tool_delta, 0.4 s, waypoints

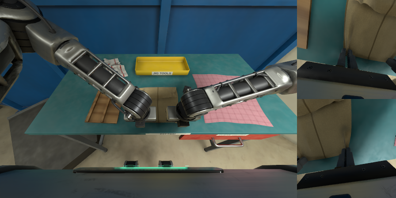R 121 423 184, -1 98 21, 100 0 1, 3. L -29 423 182, 0 98 21, 100 0 1, 8. Base. Head 0 55. Camera 1298, 0 82 57, 100 0 0

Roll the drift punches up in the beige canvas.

R500496502500500500503 L500504502500500500499 B500500500
